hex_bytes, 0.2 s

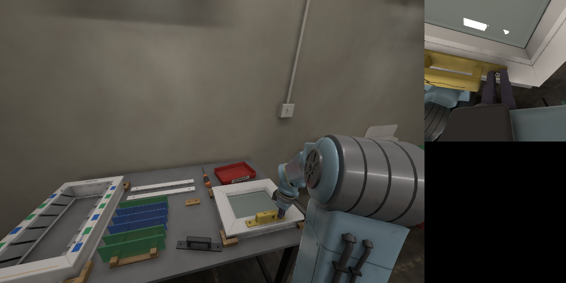R 277 495 405, 0 100 0, 77 0 63, 8. Camera 557, 0 40 92, 100 0 0

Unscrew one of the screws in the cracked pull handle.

7EB7FE80C7FA814345FFF
